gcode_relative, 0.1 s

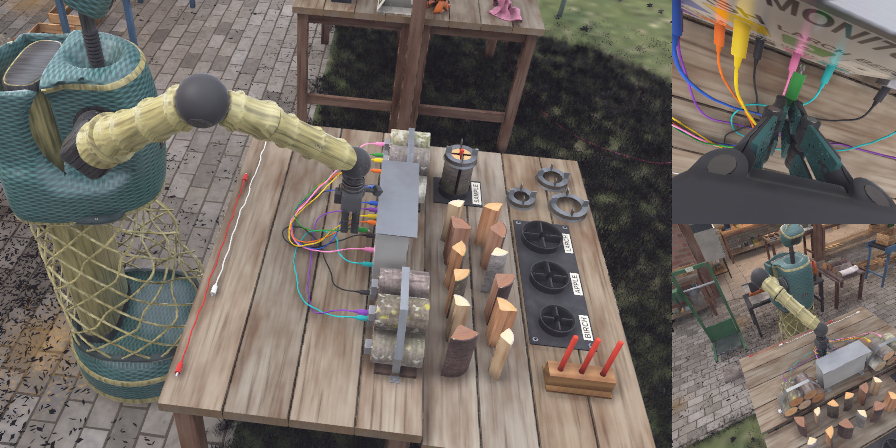R 782 -255 136, 0 0 -100, -7 -100 0, 5. Base. Camera 710 -1628 1405, 2 74 -68, 100 2 5

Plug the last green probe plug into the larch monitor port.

G91 G1 X3.5 Y0.1 Z0.1 A0.0 B0.0 C0.3 S0.0
